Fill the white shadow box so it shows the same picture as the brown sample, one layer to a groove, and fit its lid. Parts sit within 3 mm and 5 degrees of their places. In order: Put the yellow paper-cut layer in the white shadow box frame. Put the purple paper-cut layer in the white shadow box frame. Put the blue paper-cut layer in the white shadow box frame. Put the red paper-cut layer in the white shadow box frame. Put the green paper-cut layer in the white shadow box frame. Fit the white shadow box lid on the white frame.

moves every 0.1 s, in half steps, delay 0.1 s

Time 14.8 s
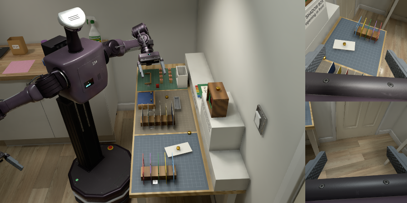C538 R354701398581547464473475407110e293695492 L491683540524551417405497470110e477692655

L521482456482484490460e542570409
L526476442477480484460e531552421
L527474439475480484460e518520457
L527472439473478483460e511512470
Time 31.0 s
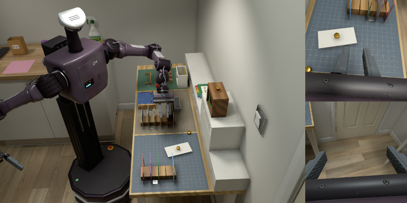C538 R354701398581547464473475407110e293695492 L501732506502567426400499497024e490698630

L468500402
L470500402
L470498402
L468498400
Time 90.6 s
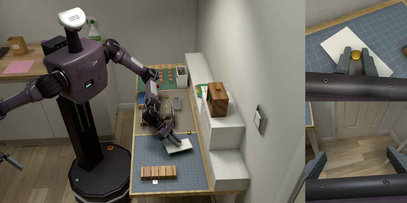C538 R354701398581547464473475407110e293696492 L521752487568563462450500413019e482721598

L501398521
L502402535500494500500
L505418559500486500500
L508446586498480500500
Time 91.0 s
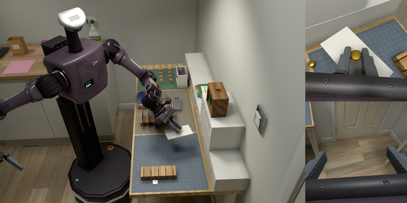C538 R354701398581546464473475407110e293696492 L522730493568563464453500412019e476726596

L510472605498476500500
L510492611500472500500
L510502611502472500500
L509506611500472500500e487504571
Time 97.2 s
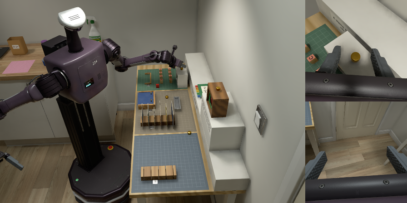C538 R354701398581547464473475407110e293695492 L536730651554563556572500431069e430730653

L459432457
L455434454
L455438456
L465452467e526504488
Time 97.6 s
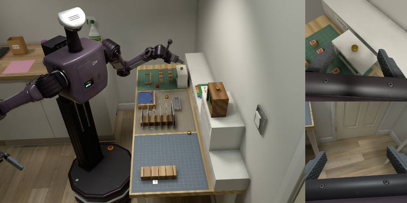C538 R354701398581547464473475407110e293695492 L527715641554563556572500431080e435734646

L476468478e521498497
L488484491
hold
hold
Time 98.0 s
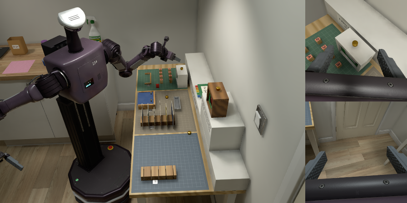C538 R354701398581546464473475407110e293696492 L523711637554563556572500431080e437734646

L501500502
hold
L500500502
hold
hold
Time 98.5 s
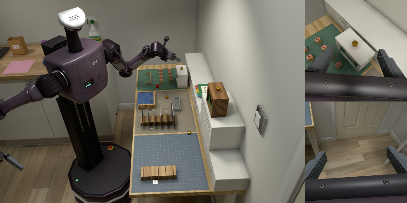C538 R354701398581547464473475407110e293696492 L523711637554563556572500431080e437734646

hold
hold
hold
hold
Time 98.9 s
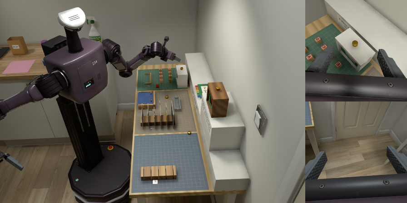C538 R354701398581546464473475407110e293696492 L523711637554563556572500431080e437734646

hold
hold
hold
hold
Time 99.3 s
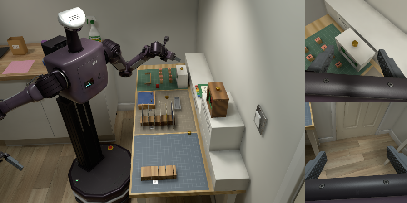C538 R354701398581546464473475407110e293696492 L523711637554563556572500431080e437734646

done
